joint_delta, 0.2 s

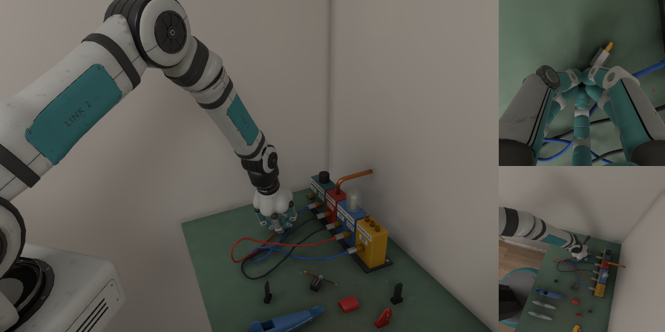R joints 17 58 91 -3 15 114, 663 -193 23, 25 -10 -96, -61 -78 -8, 10, tips 0 -13 147, 12 -4 147, 7 10 147, -8 11 147, -12 -4 147. Torso joints 794. Base. Camera -115 -428 662, 81 33 -48, 32 -94 -9

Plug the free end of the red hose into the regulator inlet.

R500508496499495500499t500501500i500500500m500500500r501499500l500500500 B500500500
